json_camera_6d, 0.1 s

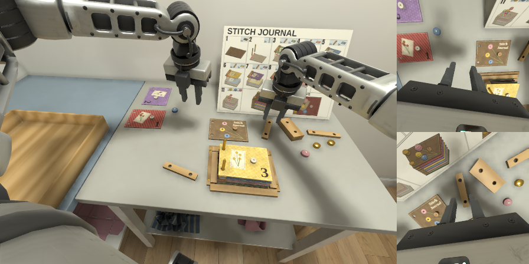R 241 -49 562, 8 57 81, 90 31 -31, 30. L -21 -101 519, 6 57 82, 94 24 -24, 34. Base. Head 25 46. Camera 437, 0 -70 -72
{"right": {"position": [0.241, -0.049, 0.562], "rotation": [0.429, -0.757, 0.492, 0.900, 0.311, -0.306], "gripper": 0.030}, "left": {"position": [-0.021, -0.101, 0.519], "rotation": [0.339, -0.782, 0.523, 0.939, 0.245, -0.242], "gripper": 0.034}, "base": [0.000, 0.000, 0.000], "head": [0.440, 0.801]}

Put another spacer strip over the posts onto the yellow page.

{"right": {"position": [0.241, -0.046, 0.564], "rotation": [0.430, -0.759, 0.490, 0.900, 0.313, -0.304], "gripper": 0.030}, "left": {"position": [-0.065, -0.131, 0.554], "rotation": [0.437, -0.777, 0.453, 0.894, 0.321, -0.313], "gripper": 0.034}, "base": [0.000, 0.000, 0.001], "head": [0.439, 0.801]}
